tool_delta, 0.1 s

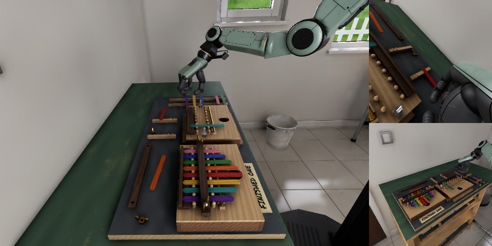R 21 338 821, 1 100 -2, -94 0 -35, 8, tips 23 37 129, 24 75 130, 8 53 89, -13 49 80. Camera 434, -1 50 86, 100 3 0

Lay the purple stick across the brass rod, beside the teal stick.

R450498520500498528501t500500500i500499500m500500500r500500500
